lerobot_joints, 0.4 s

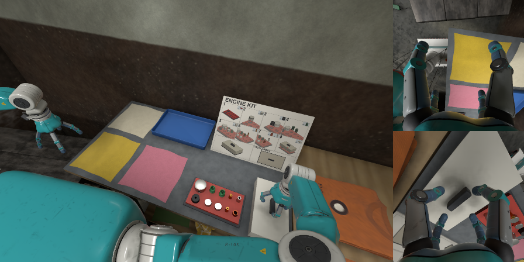R joints 24 118 -47 96 -62 65 88, 311 -637 91, 0 0 -100, 13 99 0, 69, tips 0 -42 123, 41 0 123, 0 41 123, -41 0 123. L joints 99 83 -72 129 -66 90 113, 342 268 203, 1 0 -100, 71 70 0, 126, tips 0 73 123, 73 0 123, 0 -73 123, -73 0 123. Torso joints 361. Base. Camera -24 -373 782, 68 12 -72, 20 -98 3
{"right_j1.pos": 24.1, "right_j2.pos": 118.5, "right_j3.pos": -47.3, "right_j4.pos": 96.0, "right_j5.pos": -62.4, "right_j6.pos": 64.8, "right_j7.pos": 87.6, "right_grip.pos": 55, "right_thumb_x.pos": 0.0, "right_thumb_y.pos": -41.7, "right_thumb_z.pos": 123.2, "right_index_x.pos": 41.2, "right_index_y.pos": 0.0, "right_index_z.pos": 123.1, "right_middle_x.pos": 0.0, "right_middle_y.pos": 41.1, "right_middle_z.pos": 123.2, "right_ring_x.pos": -41.2, "right_ring_y.pos": 0.0, "right_ring_z.pos": 122.9, "left_j1.pos": 99.0, "left_j2.pos": 82.9, "left_j3.pos": -71.7, "left_j4.pos": 129.3, "left_j5.pos": -66.5, "left_j6.pos": 90.2, "left_j7.pos": 113.1, "left_grip.pos": 100, "left_thumb_x.pos": 0.0, "left_thumb_y.pos": 72.7, "left_thumb_z.pos": 123.1, "left_index_x.pos": 72.8, "left_index_y.pos": 0.0, "left_index_z.pos": 123.1, "left_middle_x.pos": 0.0, "left_middle_y.pos": -72.8, "left_middle_z.pos": 123.1, "left_ring_x.pos": -72.8, "left_ring_y.pos": 0.0, "left_ring_z.pos": 123.1, "t1.pos": 361.3, "forward.pos": 0.0, "left.pos": 0.0, "turn_left.pos": 0.0}

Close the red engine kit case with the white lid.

{"right_j1.pos": 23.0, "right_j2.pos": 116.4, "right_j3.pos": -47.9, "right_j4.pos": 95.9, "right_j5.pos": -64.1, "right_j6.pos": 62.7, "right_j7.pos": 88.3, "right_grip.pos": 57, "right_thumb_x.pos": 0.0, "right_thumb_y.pos": -43.2, "right_thumb_z.pos": 123.2, "right_index_x.pos": 42.9, "right_index_y.pos": 0.0, "right_index_z.pos": 123.0, "right_middle_x.pos": 0.0, "right_middle_y.pos": 42.8, "right_middle_z.pos": 123.0, "right_ring_x.pos": -43.0, "right_ring_y.pos": 0.0, "right_ring_z.pos": 122.9, "left_j1.pos": 99.0, "left_j2.pos": 82.9, "left_j3.pos": -71.7, "left_j4.pos": 129.3, "left_j5.pos": -66.5, "left_j6.pos": 90.2, "left_j7.pos": 113.1, "left_grip.pos": 100, "left_thumb_x.pos": 0.0, "left_thumb_y.pos": 72.7, "left_thumb_z.pos": 123.1, "left_index_x.pos": 72.8, "left_index_y.pos": 0.0, "left_index_z.pos": 123.1, "left_middle_x.pos": 0.0, "left_middle_y.pos": -72.8, "left_middle_z.pos": 123.1, "left_ring_x.pos": -72.8, "left_ring_y.pos": 0.0, "left_ring_z.pos": 123.1, "t1.pos": 361.3, "forward.pos": 0.0, "left.pos": 0.0, "turn_left.pos": 0.0}
